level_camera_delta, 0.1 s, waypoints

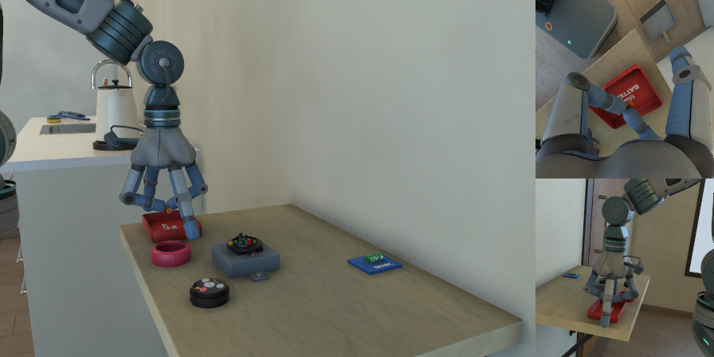R -177 225 740, 0 100 1, 83 0 56, 2, tips 0 -11 127, 98 0 155, 0 10 127, -109 0 151. Base. Camera 250, 0 21 98, 100 0 0

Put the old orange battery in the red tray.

R506500500499501499499t500503498i501500500m500496497r501500500 B500500500
